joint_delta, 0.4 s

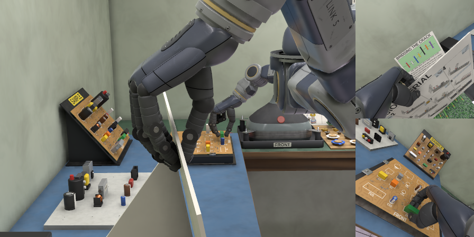R joints 98 78 -96 75 110 -52 -48, 418 -543 61, 5 3 -100, 97 24 6, 14, tips 15 31 124, 23 60 126, 8 60 126, -10 43 56, -22 42 51. L joints 104 101 -39 35 85 -110 -45, 170 715 377, -3 -10 -99, -97 -24 5, 0, tips 16 -39 124, 22 -52 125, 5 -50 124, -12 -48 122, -28 -50 109. Torso joints 542. Base. Camera 7 1209 531, 30 -93 -22, -95 -30 -3

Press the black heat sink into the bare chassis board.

R500508506505501494508505t500499500i500504500m500504500r500497507l500498504 L500501500499500500500500t503466482i497522488m500511494r500503498l500500500 B500500500
